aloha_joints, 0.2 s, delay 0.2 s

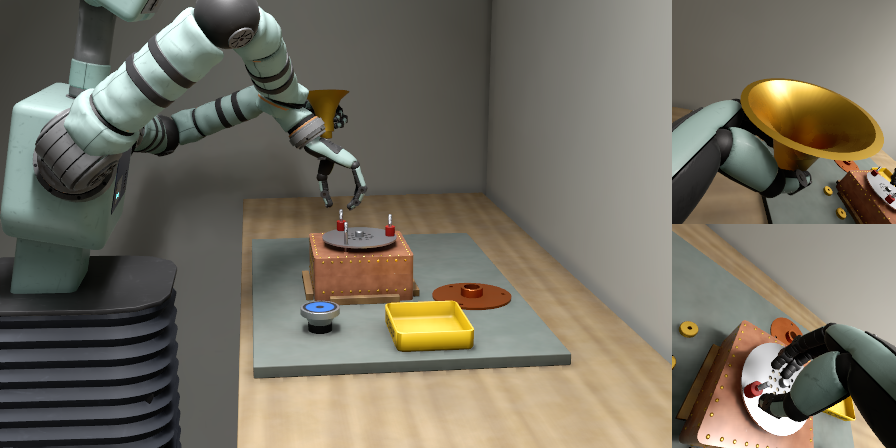R joints 141 48 -115 117 -119 80 -87, 493 -77 996, 0 0 -100, 94 -34 0, 27, tips 12 20 104, 20 59 105, 5 59 105. L joints 17 75 13 106 141 -56 50, 498 304 1078, 0 -95 -31, -100 0 0, 28, tips 14 -18 105, 20 -58 106, 5 -59 105. Torso joints 186. Base. Camera 349 -1661 1363, 8 97 -25, 100 -9 -1
[0.293, 1.310, 0.233, 1.852, 2.452, -0.984, 0.873, 0.35, 0.014, -0.018, 0.105, 0.020, -0.058, 0.106, 0.005, -0.059, 0.105, 2.454, 0.832, -2.012, 2.051, -2.084, 1.395, -1.512, 0.33, 0.012, 0.020, 0.104, 0.020, 0.059, 0.105, 0.005, 0.059, 0.105, 0.186, 0.000, 0.000, 0.000]

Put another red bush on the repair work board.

[0.293, 1.311, 0.233, 1.852, 2.453, -0.984, 0.874, 0.16, 0.014, -0.031, 0.102, 0.020, -0.052, 0.104, 0.005, -0.052, 0.103, 2.416, 0.801, -2.027, 2.066, -2.143, 1.383, -1.439, 0.33, 0.013, 0.020, 0.104, 0.020, 0.059, 0.105, 0.005, 0.059, 0.105, 0.186, 0.000, 0.000, 0.000]
